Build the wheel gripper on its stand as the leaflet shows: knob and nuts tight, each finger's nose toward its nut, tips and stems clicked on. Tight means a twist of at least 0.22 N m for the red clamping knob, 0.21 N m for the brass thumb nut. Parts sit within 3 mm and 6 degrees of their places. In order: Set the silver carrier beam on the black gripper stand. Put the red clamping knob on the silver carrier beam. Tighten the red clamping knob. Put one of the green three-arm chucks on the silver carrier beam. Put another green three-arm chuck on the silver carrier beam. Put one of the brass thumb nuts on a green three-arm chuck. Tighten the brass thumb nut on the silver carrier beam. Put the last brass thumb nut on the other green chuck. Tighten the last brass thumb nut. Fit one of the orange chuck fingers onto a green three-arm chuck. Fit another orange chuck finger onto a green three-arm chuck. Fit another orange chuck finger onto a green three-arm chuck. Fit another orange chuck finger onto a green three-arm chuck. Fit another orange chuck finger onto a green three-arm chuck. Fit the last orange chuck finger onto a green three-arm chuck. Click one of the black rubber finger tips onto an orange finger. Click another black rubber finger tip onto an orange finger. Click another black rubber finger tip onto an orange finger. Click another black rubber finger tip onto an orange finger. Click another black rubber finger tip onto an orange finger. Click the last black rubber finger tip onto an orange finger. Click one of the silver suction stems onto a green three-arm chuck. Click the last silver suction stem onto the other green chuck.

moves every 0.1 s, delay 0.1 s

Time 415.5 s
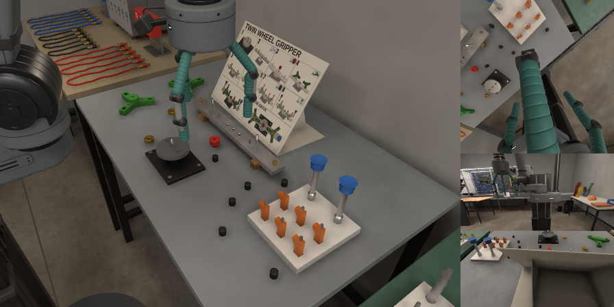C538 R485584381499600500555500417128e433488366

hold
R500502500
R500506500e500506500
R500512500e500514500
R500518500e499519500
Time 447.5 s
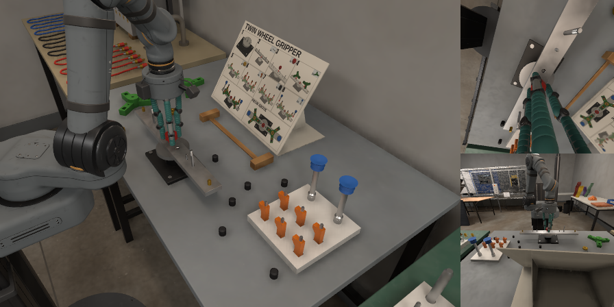C538 R454643450500600498488502599034e439533408

R500500500500555498500
R500500500500555498500
R500500500500555498500
R500500500500554498500
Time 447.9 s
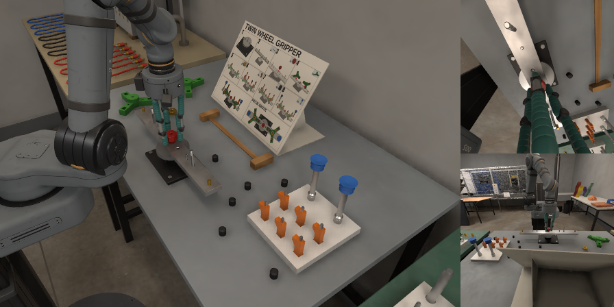C538 R454643450500600498566502575034e439532409

R500500500500554498500
R500500500500555498500
R500500500501555498500
R500500500501555498500
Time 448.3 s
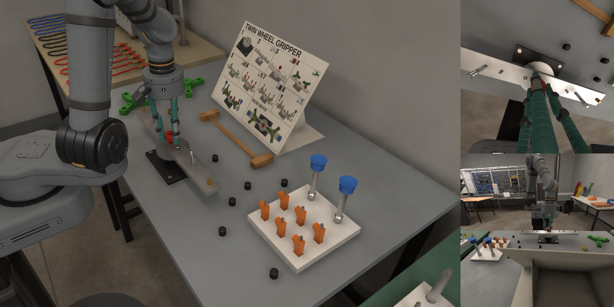C538 R454643450500600498600500502034e439532409

R500500500500555498500
R500500500500555498500e500502498
R500500500500555498500
R500500500501554498500
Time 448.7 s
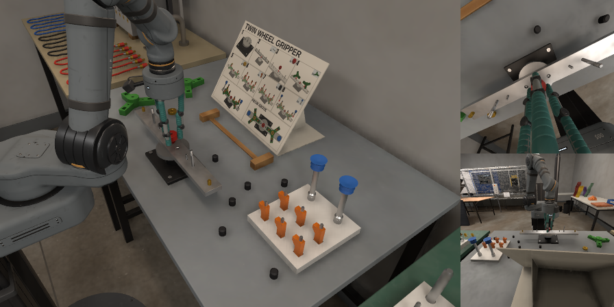C538 R454643450500600498569498427034e439532409

R500500500500554498500
R500500500500555498500
R500500500500555498500
R500500500500555498500
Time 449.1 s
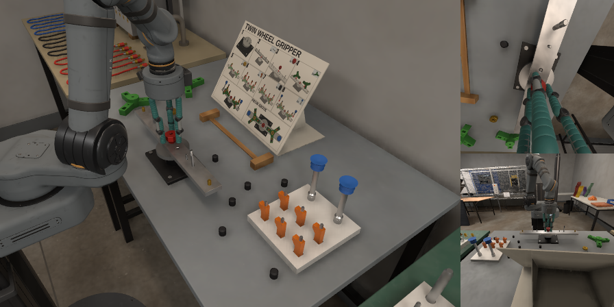C538 R454643450499600498493498400034e439532409

R500500500500555498500
R500500500499555498500
R500500500499555498500
R500500500500554498500
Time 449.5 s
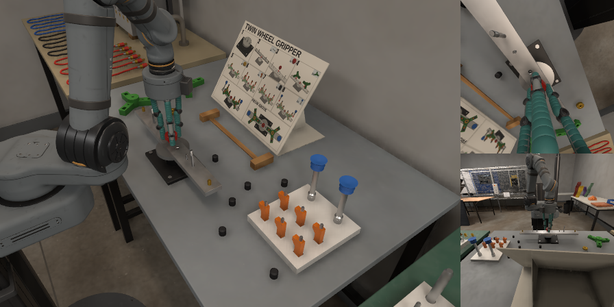C538 R454644450500600498421499438034e439532409

R500500500500554498500
R500500500500555498500
R500500500500551498500
R500500500499532499500
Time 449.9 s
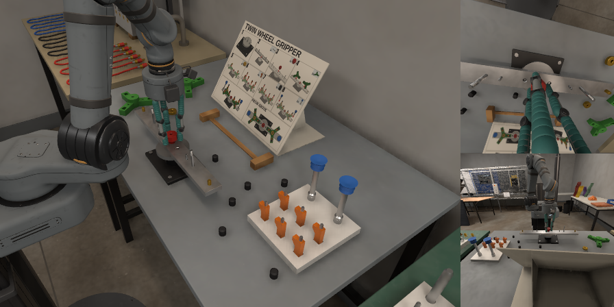C538 R454644450500600498401500516034e439531409

R500500500499512499514
R500500500500502499511
R500500500499494499500
R500500500499475500500
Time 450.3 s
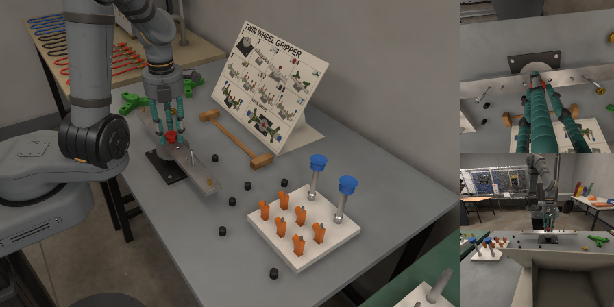C538 R454644450501600498406502534044e438531410

R500500500499456501500e502503497
R500500500499447501500
R500500499500446501500
R500500500500446501500
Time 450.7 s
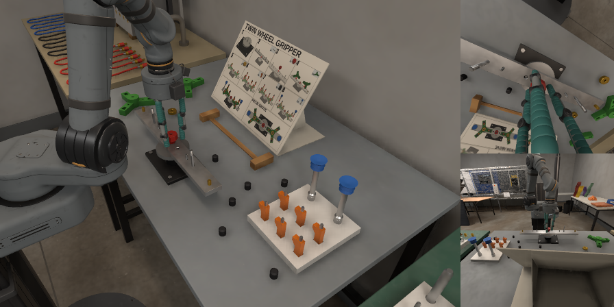C538 R454644450501600497405500469045e439532409

R500500500499445501500
R500500500499445501500
R500500501499446501500
R500500500499446501500
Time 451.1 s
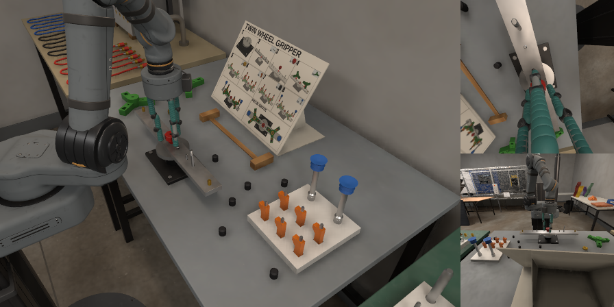C538 R454644450501600498459498409045e439532409

R500500500499446502500
R500500500499445502500
R501500500499445501500
R500500500500446501500
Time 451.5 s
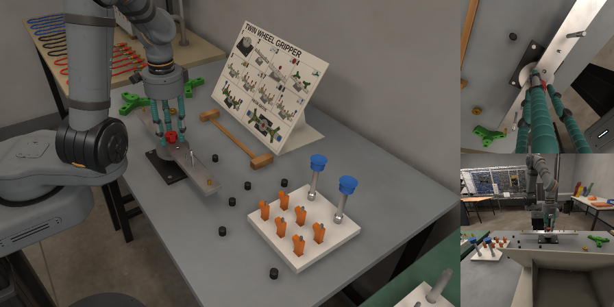C538 R454644450501600497540497408045e439532409

R500500500499446501500
R500500500499446501500
R500500500499445501500
R500500500499445501500
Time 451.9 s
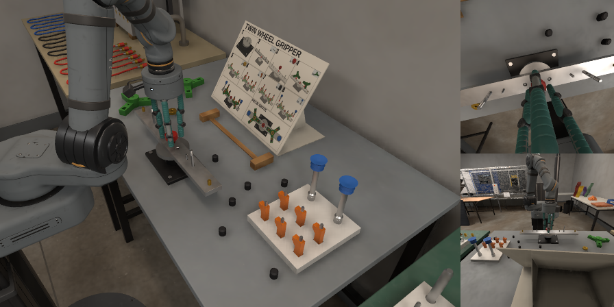C538 R454644450501600498594498467045e439532409

R500500500499446501500
R500500500499446501500
R500501500499445501500
R500500500499445501500
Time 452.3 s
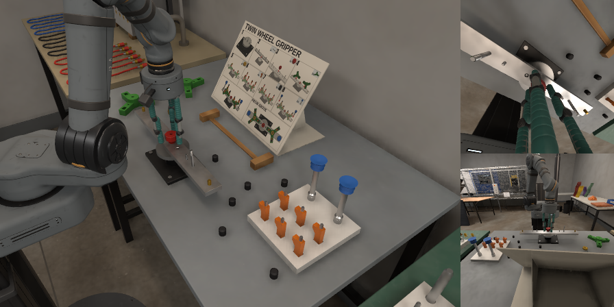C538 R454644450501600498588500548045e439532409

R500500500499446501500
R500500500499446501500
R500500500499446501500
R500500500499446501500
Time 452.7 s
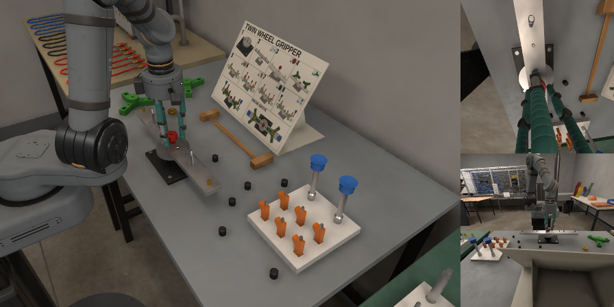C538 R454644450501600498524502597045e439532409

R500500500499445501500
R500500500499445501500
R500500500499449501477
R500500500500468501500
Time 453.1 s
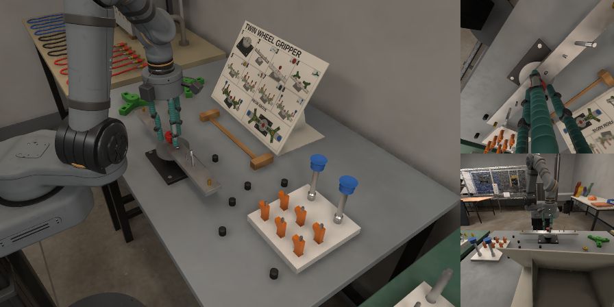C538 R454644450501600497445503583045e439532409

R500500500500488500500
R500500499500498500500
hold
hold
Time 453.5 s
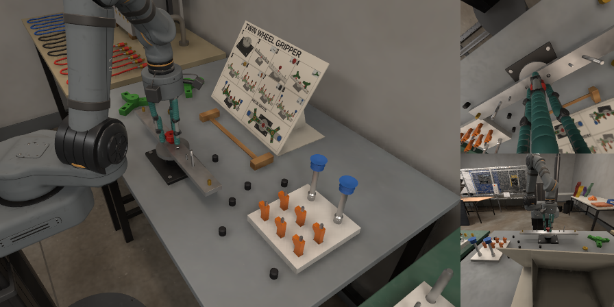C538 R454644450501600497429502571035e439532409

R500500500500523500500
R500500500501546499500e500501498
R500500500501554499500
R500500500501555499500
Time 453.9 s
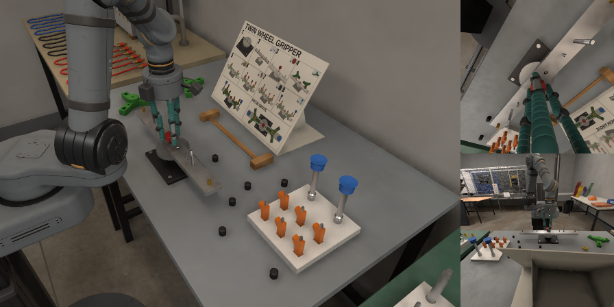C538 R454644450500600498467502594034e439532409

R500500500500555498500
R500500500500554498500
R500500500500554498500
R500500500500555498500
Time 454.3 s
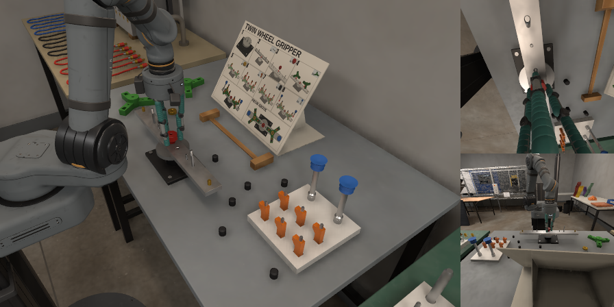C538 R454644450500600498547502588034e439532409

R500500500500555498500e500502498
R500500500500555498500
R500500500500555498500
R500500500500554498500
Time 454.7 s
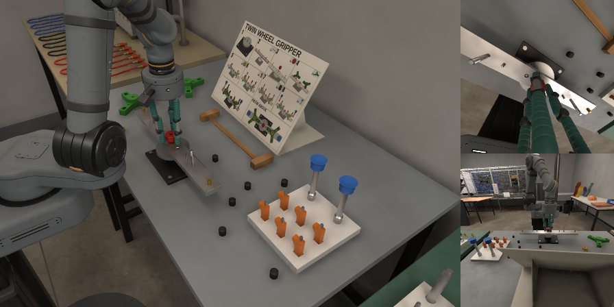C538 R454644450500600498597501523034e439533409

R500500500500554498500
R500500500500555498500
R500500500500555498500
R500500500500555498500
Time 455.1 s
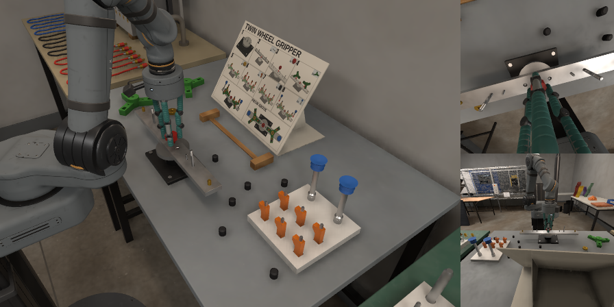C538 R454644450500600498583499444034e439532409

R500500500500555498500
R500500500500555498500
R500500500501554498500
R500500500501554498500
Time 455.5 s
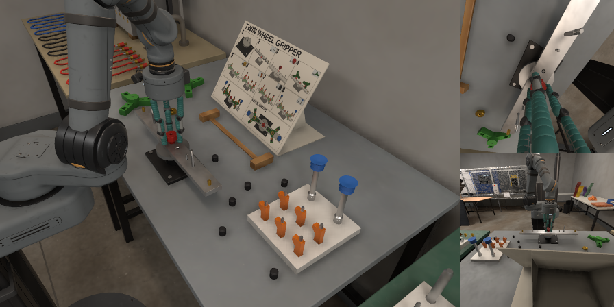C538 R454644450500600497514497401034e439532409

R500500500500555498500
R500500500500555498500
R500500500500555498500
R500500500500555498500
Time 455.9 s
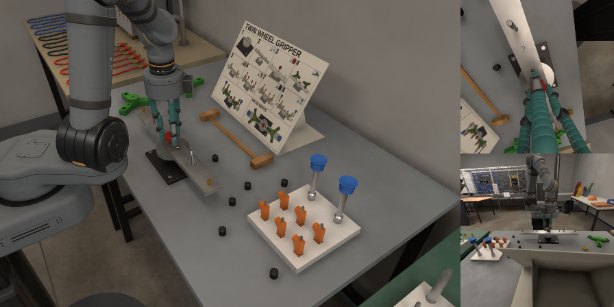C538 R454644450500600498437498423034e439532410

R500500500500555497500
R500500500500554497500e498501499
R500500500500554498500
R500500500500551498500
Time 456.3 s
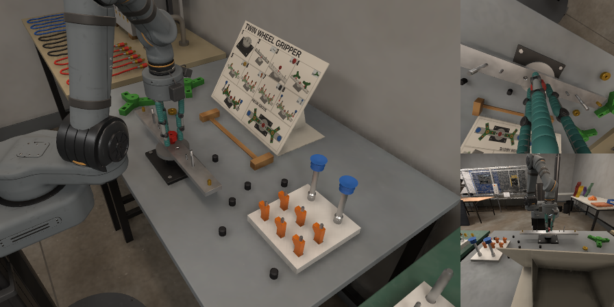C538 R454644450500600498400500495034e439532409

R500500500500533499500
R500500500500512499514
R500500500499501499511
R500500500499494499500
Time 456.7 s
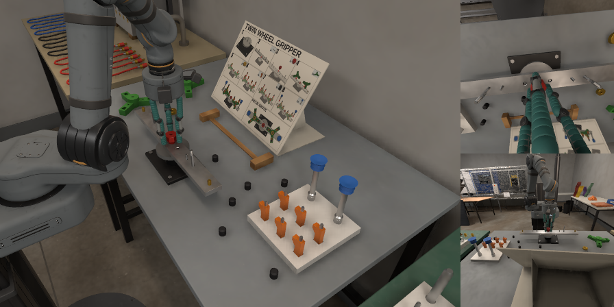C538 R454644450500600498406501534035e439532409

R500500501500475500500
R500500500500456501500
R500500499499448501500
R500500500499446501500
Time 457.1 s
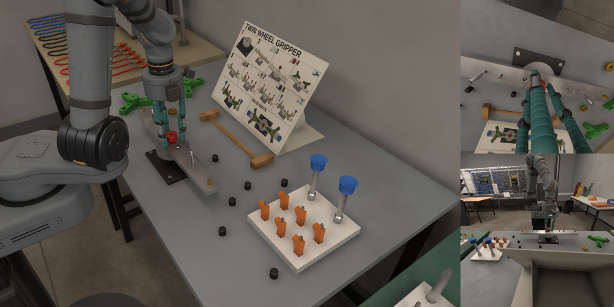C538 R454644450501600498401501488045e439532410

R500500501500445501500
R500500500500445501500
R500500499499446501500
R500500500499446501500
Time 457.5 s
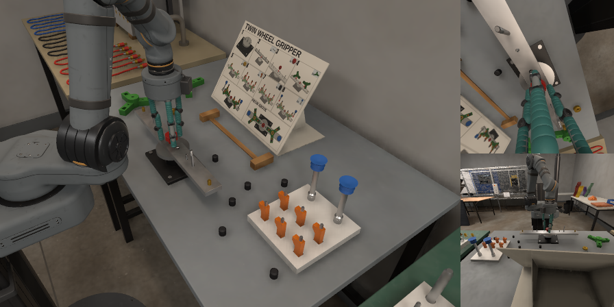C538 R454644450501600498442499419045e439532409

R500500501499445501500
R500500500499445501500
R500500500499446501500
R500500500500446501500
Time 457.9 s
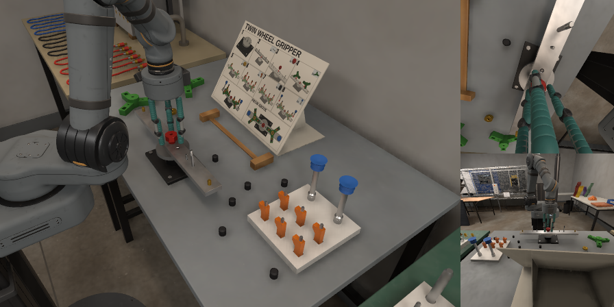C538 R454644450501600497521497402045e439532410

R500500500500445502500
R500500499499445501500
R501500500499446501500
R500500500499446501500
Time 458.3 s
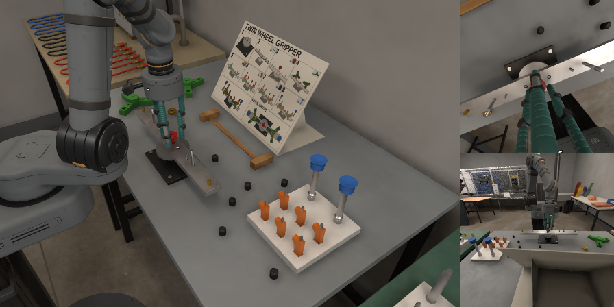C538 R454644450501600498586498450045e439532409

R500500500499446501500
R500500500499446501500
R500500500499446501500
R500500500499445501500
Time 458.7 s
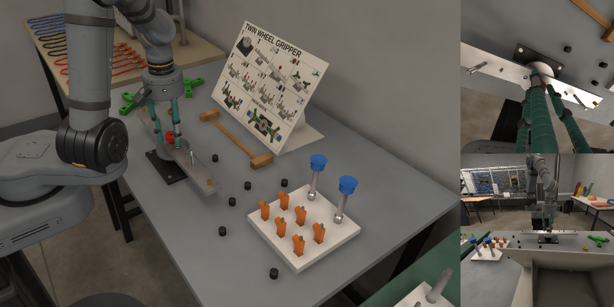C538 R454644450501600498596500529045e439532409

R500500500499445501500
R500500500499446501500
R500500500499446501500
R500500500500445501500
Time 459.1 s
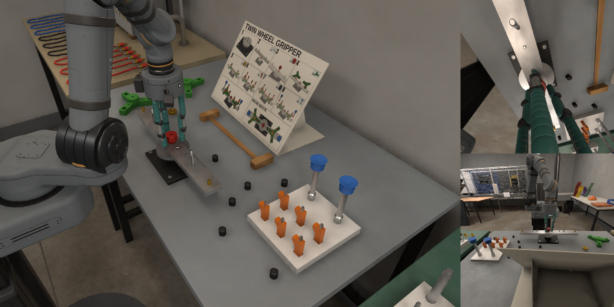C538 R454644450501600497543502590045e439532409

R500500500500445501500
R500500500499446501500
R500500501499446501500
R500500500499449501477
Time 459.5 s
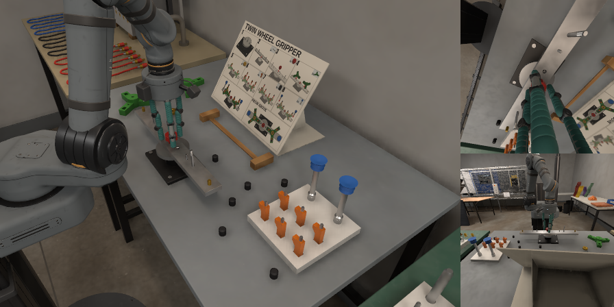C538 R454644450501600498462502593045e439532409

R500500499500467500500
R500500500500487500500
R500500500
hold
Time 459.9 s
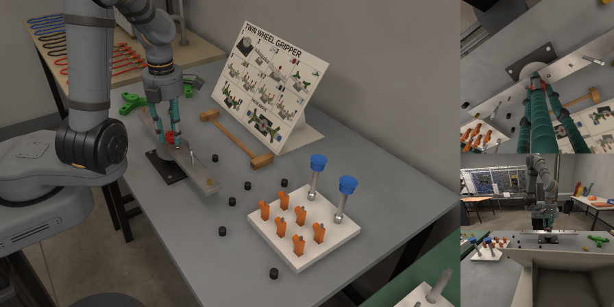C538 R454644450501600498429502570035e439532409

hold
hold
hold
R500500500500523499500
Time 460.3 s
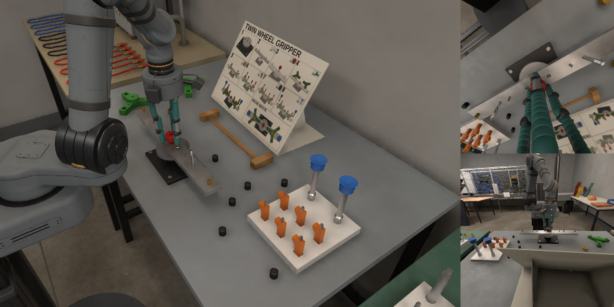C538 R454644450501600498429502570034e439532409

R500500500500547499500e501503499
R500500500501555499500
R500500500501554498500
R500500500500554498500
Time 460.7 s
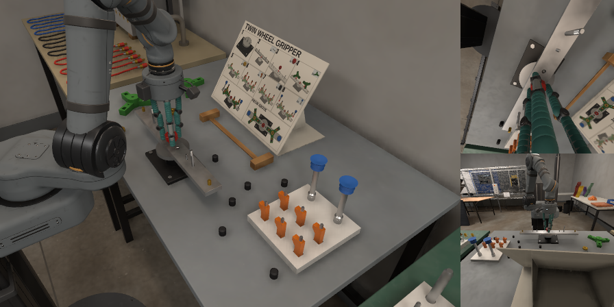C538 R454644450500600498487502599034e439533409

R500500500500555498500
R500500500501555498500
R500500500501555498500
R500500500500555499500
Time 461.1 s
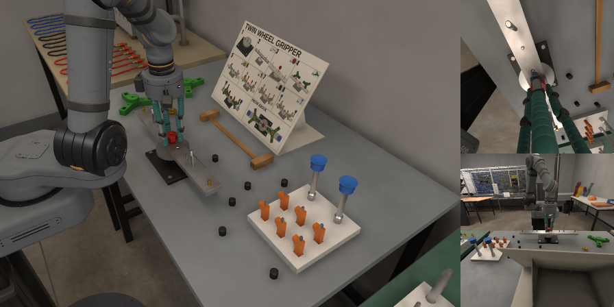C538 R454644450500600498564501577034e439533409

R500500500500555499500
R500500500500555498500
R500500500500555498500
R500500500500555498500
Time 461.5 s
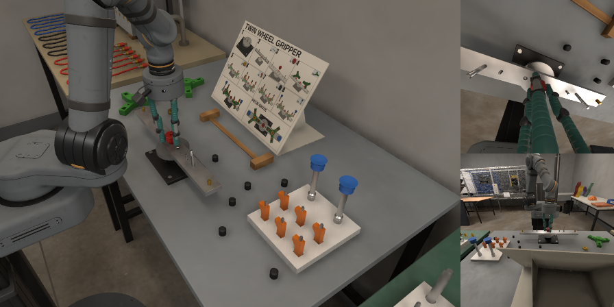C538 R454644450500600498600500504034e439532409

R500500500500555498500
R500500500500554498500
R500500500500555498500
R500500500500555498500
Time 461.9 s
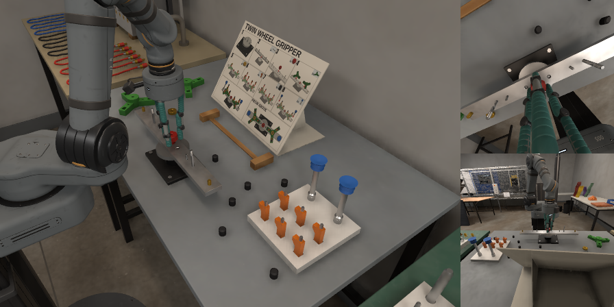C538 R454644450500600498570498429034e439532410

R500500500501555498500e500502498
R500500500501555498500
R500500500501555498500
R500500500500555498500
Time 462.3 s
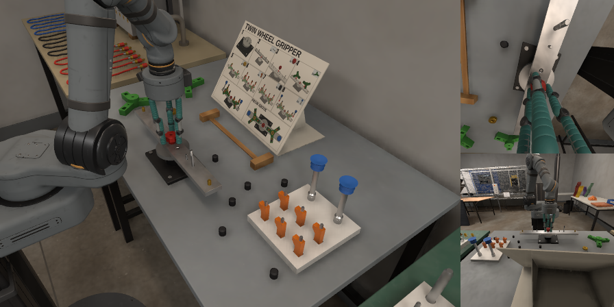C538 R454644450500600498494498400034e439532409

R500500500500555498500
R500500500500555498500
R500500500500554497500
R500500500500554497500
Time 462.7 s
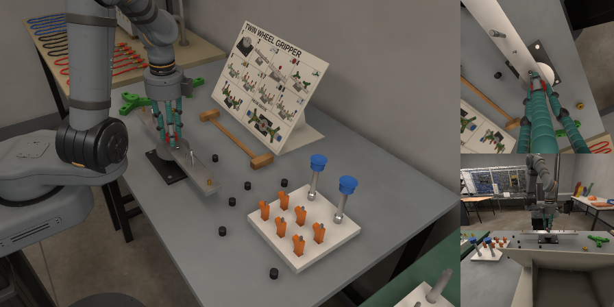C538 R454644450499600498422498438034e439532410

R500500500500555498500
R500500500500555498500
R500500500500551498500
R500500500500532498500
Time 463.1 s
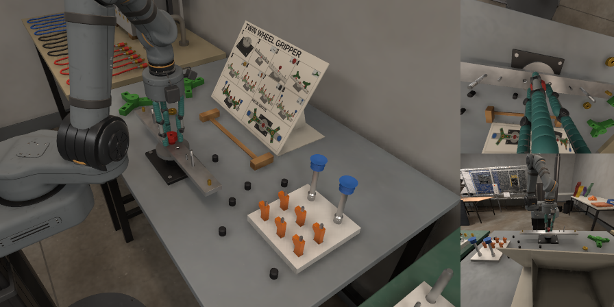C538 R454644450500600498401500515034e439532410

R500500500500512499515
R500500500499502499511
R500500500499495499500
R500500501500475500500
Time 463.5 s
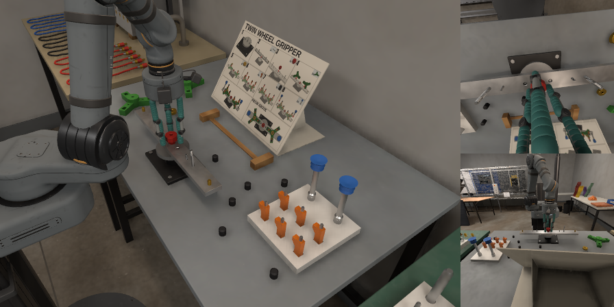C538 R454644450501600497406502533044e439531410

R500500500500456501500
R500500499499448501500
R500500500499447501500
R500500501499447501500
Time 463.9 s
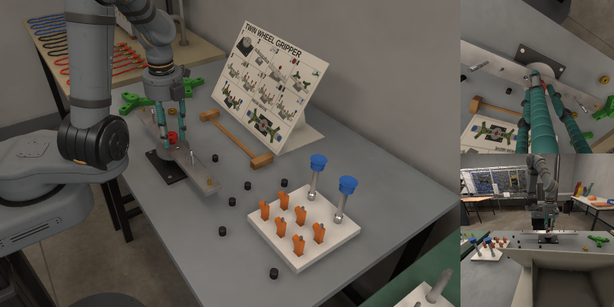C538 R454644450501600497405500469045e439532410

R500500500500447501500e501503496
R500500500500447501500
R500500499500447501500
R500500500499447501500
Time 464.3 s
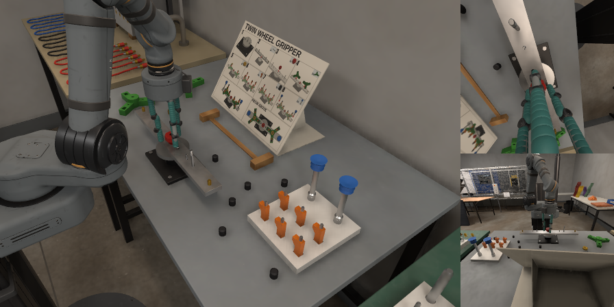C538 R454644450501600498456498410045e439532409

R500500500499447501500
R500500500499446501500
R501500500499446501500
R500500500499447501500
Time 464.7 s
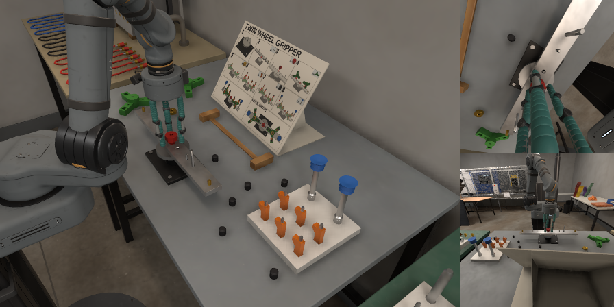C538 R454644450501600497536497407045e439532409

R500500500499447502500
R500500500499447502500
R500500500500447501500
R500501500500447501500
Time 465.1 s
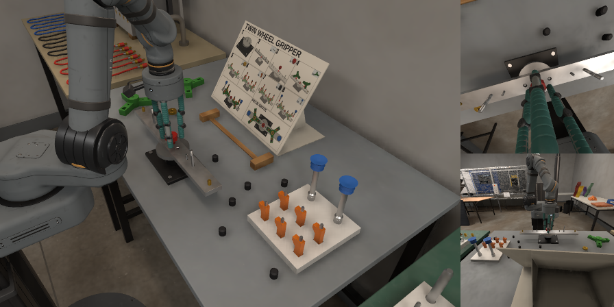C538 R454644450501600498592498461045e439532409

R500500500499450501477
R500500500499468500500
R500500500500488500500
R500500500
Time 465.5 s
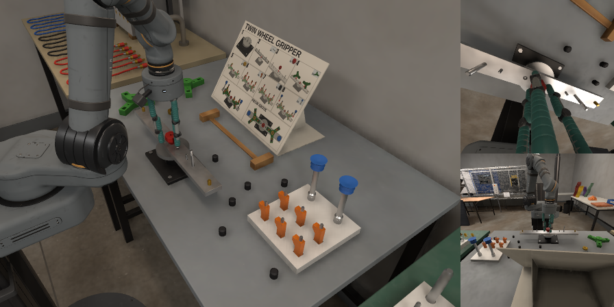C538 R454644450501600498598499520037e439532409

R500500500500500500500
hold
hold
hold
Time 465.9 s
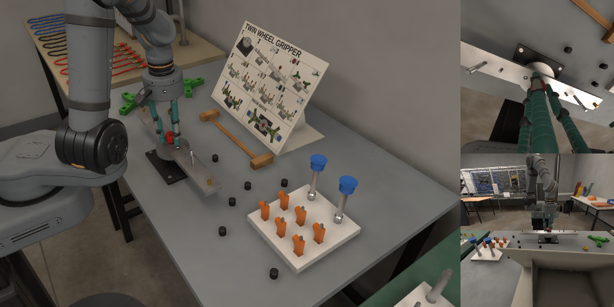C538 R454644450501600498598500520034e439532409

hold
R500500500500521500500
R500500500500542499500
R500500500500549499500
